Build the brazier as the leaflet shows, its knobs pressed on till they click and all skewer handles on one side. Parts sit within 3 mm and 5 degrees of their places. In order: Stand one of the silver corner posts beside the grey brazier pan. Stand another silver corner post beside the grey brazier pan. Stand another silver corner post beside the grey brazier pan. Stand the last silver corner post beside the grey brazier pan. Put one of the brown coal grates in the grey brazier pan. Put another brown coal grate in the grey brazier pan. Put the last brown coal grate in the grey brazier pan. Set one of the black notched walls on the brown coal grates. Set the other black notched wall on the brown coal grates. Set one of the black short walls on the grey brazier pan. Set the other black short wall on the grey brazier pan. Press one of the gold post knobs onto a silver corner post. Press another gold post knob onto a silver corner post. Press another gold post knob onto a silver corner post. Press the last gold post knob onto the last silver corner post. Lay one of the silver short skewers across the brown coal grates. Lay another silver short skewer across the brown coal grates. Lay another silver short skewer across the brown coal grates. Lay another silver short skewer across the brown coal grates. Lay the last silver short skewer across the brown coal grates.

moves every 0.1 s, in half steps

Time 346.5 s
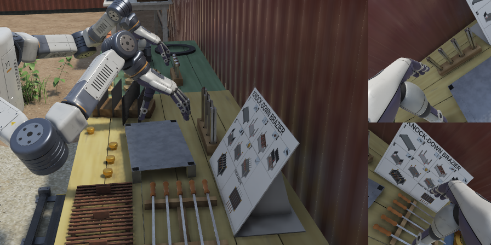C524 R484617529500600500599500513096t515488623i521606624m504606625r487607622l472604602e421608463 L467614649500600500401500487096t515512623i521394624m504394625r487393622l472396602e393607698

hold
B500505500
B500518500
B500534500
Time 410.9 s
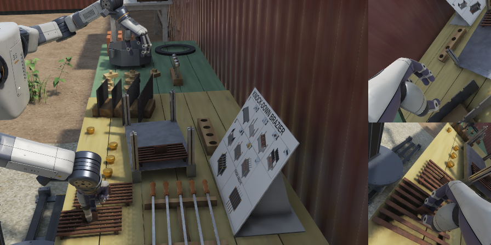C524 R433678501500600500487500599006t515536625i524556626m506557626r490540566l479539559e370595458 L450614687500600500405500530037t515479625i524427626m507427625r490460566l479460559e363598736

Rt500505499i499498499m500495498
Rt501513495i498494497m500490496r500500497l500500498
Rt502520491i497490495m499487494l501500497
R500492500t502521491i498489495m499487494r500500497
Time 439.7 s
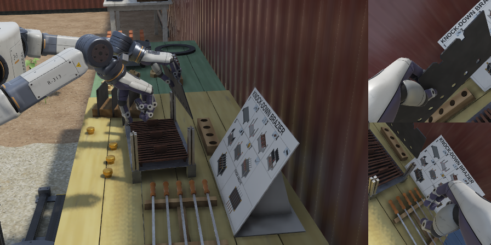C524 R467614518500600500584500554025t515527624i524566625m506566625r490540566l479539560e383594462 L488621609543590507410543504000t516458624i521445626m504448624r487452621l473450609e419609684

L497512502505508492500
L497514502506508490500
L498512501
L497508499501502497500
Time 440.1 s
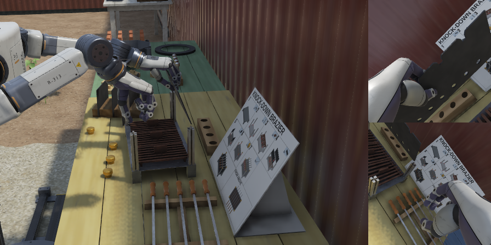C524 R467613518500600500584500554025t515527624i524566625m506566625r490540566l479539560e383594462 L488625610547588507412547509000t516458624i521445626m504448624r487452621l473450609e417612686

L497502499
hold
hold
L496496500e501494502
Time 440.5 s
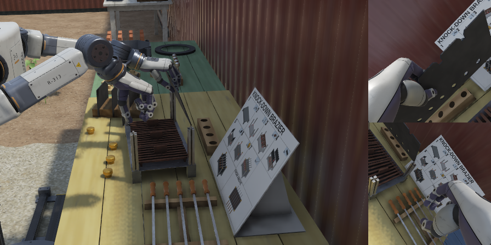C524 R467614518500600500584500554025t515527624i524566625m506566625r490540566l479539560e383594462 L488625610547588507412547509000t516458624i521445626m504448624r487452621l473450609e417612686

L496500500501500497500e499498503
L495502499
L495500499502500499500t499464479r502505498
L492498498
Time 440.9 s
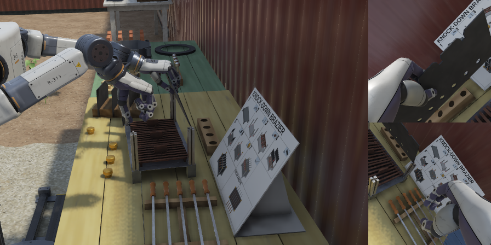C524 R467613518500600500584500554025t515527624i524566625m506566625r490540566l479539560e383594462 L488627610548587507412547509000t516458624i521445626m504448624r488452621l473450609e417613687

L492496498
L492498498
L495498499499500503500
L505494501498500513500
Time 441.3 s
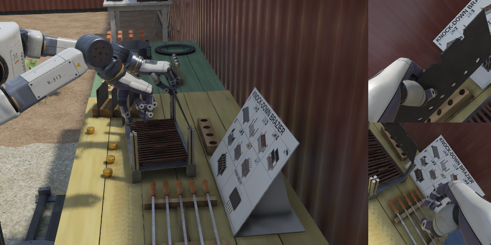C524 R467614518500600500584500554025t515527624i524566625m506566625r490540566l479539560e383594462 L487628609546588507411546509000t516458624i522445626m504448624r488452622l473450609e417613687

L516490504495500524500
L524488505493500532500
L523492503493500532500e511476484
L513492502497500518500e507484491
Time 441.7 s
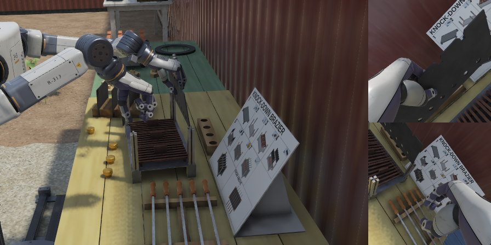C524 R467614518500600500584500554025t515527624i524566625m506566625r490540566l479539560e383594462 L491628610528596504404528508000t516458624i522445626m504448624r488452622l473450609e419610684

Le503488498
L496492500500500500500
hold
L500494500500500500500
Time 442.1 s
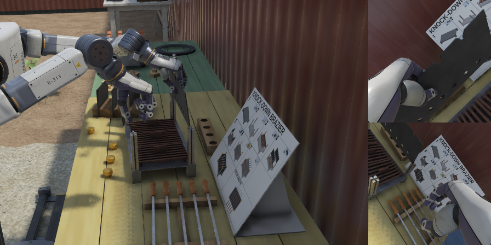C524 R467613518500600500584500554025t515527624i524566625m506566625r490540566l479539560e383594462 L492627610526597503404525507000t516458624i522445626m504448624r488452622l473450609e419609683

L503498501500500504500
L507502500500500512500
L510510501497500515500
L510522501497500515500
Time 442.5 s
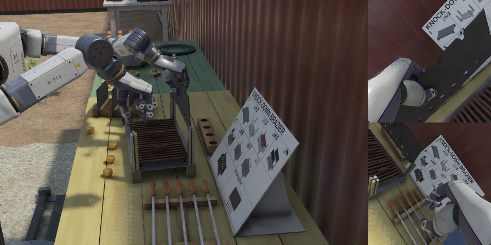C524 R467613518500600500584500554025t515527624i524566625m506566625r490540566l479539560e383594462 L493629610519598502402518507000t516458624i522445626m504448624r488452622l473450609e420608682

L505538501499500510500
L500546500
L497550499
L497550499
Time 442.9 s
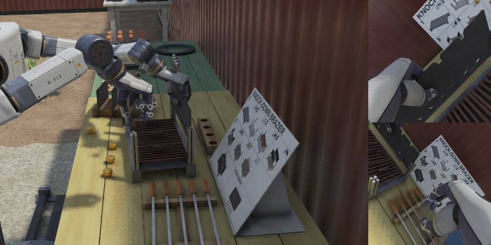C524 R467614518500600500584500554025t515527624i524566625m506566625r490540566l479539560e383594462 L494642611514599502401514507000t516458624i522445626m504448624r488452622l473450609e419613681

L497550499e491524505
L498550501t498464480m500508496e492522502
L498542501e492520502
L497536499e494518501
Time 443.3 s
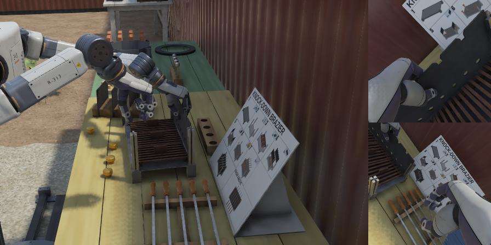C524 R467614518500600500584500554025t515527624i524566625m506566625r490540566l479539560e383594462 L494653611514599502401514507000t516458624i522445626m504448624r488452622l473450609e417619681

L497522499e496512500
L497512499e497508499
Le498502501
L497496499
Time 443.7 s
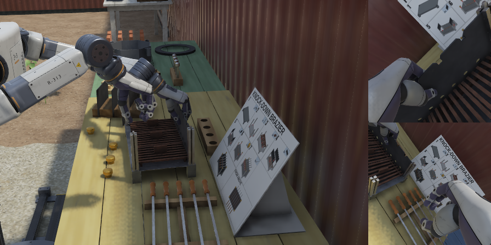C524 R467614518500600500584500554025t515527624i524566625m506566625r490540566l479539560e383594462 L494656611514599502401514507000t516458624i521445626m504448624r488452622l473450609e416621681

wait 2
L498496501t498480492i498514494m501504498r500503499
Lt500501500i500501500m500501500r500501500
Lt500502500i500498500m500498500r500498500l500498500
Lt500504500i501496500m499496500r500495500l500495500
Lt499509499i500490499m500489500r500483501l499488500
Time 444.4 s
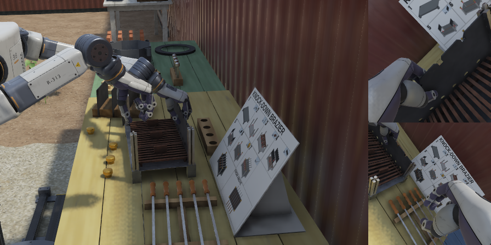C524 R467613518500600500584500554025t515527624i524566625m506566625r490540566l479539560e383594462 L494656611515599502401514507002t516462625i521443626m503446625r488450622l473448609e416621681

Lt499512499i500488498m500488500r500489500l500486500
L500502500t499509499i500493499m501492500r500490499
Lt500504500i500499500r500495499l500493500
L500502500m500499501l500497500
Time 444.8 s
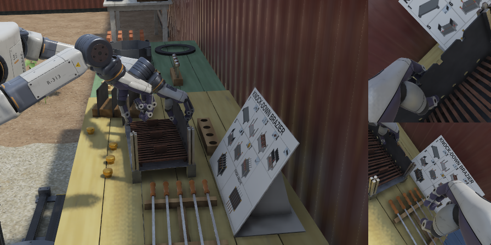C524 R467613518500600500584500554025t515527624i524566625m506566625r490540566l479539560e383594462 L494656611514599502401514507022t515472624i521434625m504436625r488436621l472434609e416621681

L502504499
Lt500499500
hold
hold
L498488501
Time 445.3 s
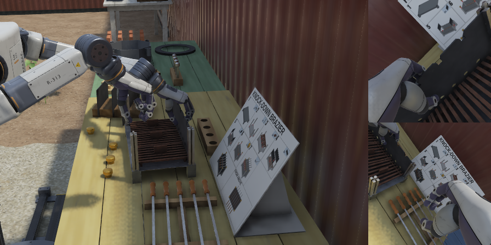C524 R467613518500600500584500554025t515527624i524566625m506566625r490540566l479539560e383594462 L494656611514599502401514507021t515471624i521435625m504435626r488435622l472433609e416621681

L498472501
L500450500
L500436500e512464500
L498436504e509464507
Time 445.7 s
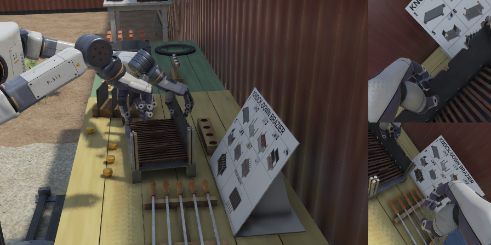C524 R467613518500600500584500554025t515527624i524566625m506566625r490540566l479539560e383594462 L494647611514599502401514507021t515471624i521435625m504435626r488434622l472433609e418617681

L493446516e502472515
L480462537498502501500e488486539
L465474560499504503500e475492564
L454484580499506503500
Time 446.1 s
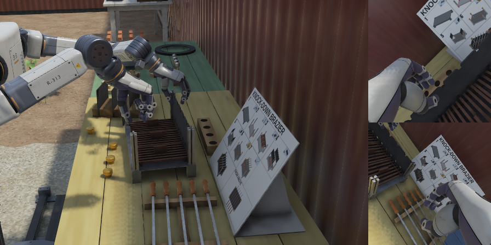C524 R467614518500600500584500554025t515527624i524566625m506566625r490540566l479539560e383594462 L491639616514599501401514508021t515471624i521435625m504435626r488434622l472433609e416613689

L449488590499506503500
L445494595499506503500
L443498596499506503500
L445500595498506501500e422494588
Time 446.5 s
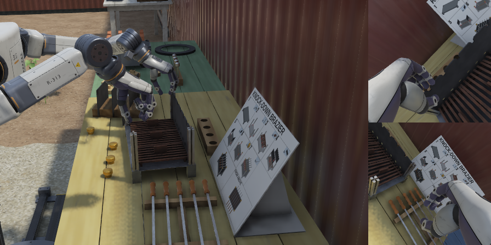C524 R467613518500600500584500554025t515527624i524566625m506566625r490540566l479539560e383594462 L480637635513599500402513512021t515471624i521435625m504435626r488434622l472433609e403614708

L446504597499506503500
L445504595501508502500
L445508595499508503500
L446508597499506503500
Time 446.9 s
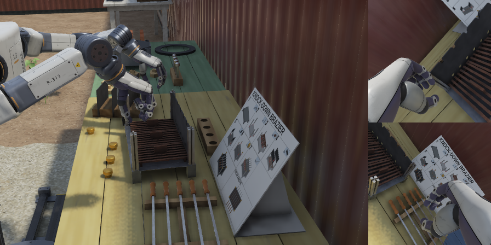C524 R467613518500600500584500554025t515527624i524566625m506566625r490540566l479539560e383594462 L468637655512599500402512517021t515471624i521435625m504435626r488434622l472433609e384612725

L445510595499506503500
L445510592499506503500
L446510594499506503500
L445512595499506503500
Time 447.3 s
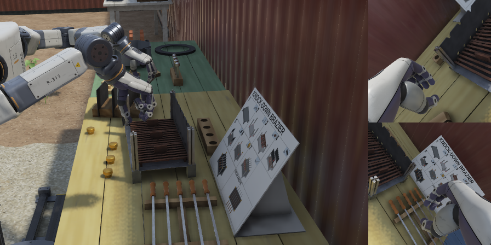C524 R467613518500600500584500554025t515527624i524566625m506566625r490540566l479539560e383594462 L455640678510599498403510522021t515471624i521435625m504435626r488434622l472433609e362607735

L446516597501506502500
L445518595501508502500
L447520591499506503500
L454522580498506501500
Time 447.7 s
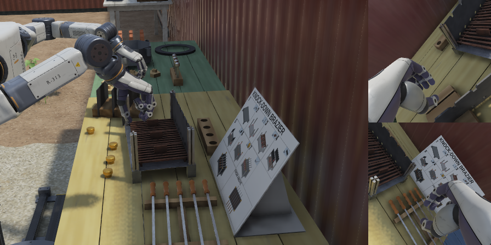C524 R467613518500600500584500554025t515527624i524566625m506566625r490540566l479539560e383594462 L443643698509600498404509527021t515471624i521435625m504435626r488434622l472433609e340597739

L462524566
L474524546501502502500
L486520527501502502500
L494512510
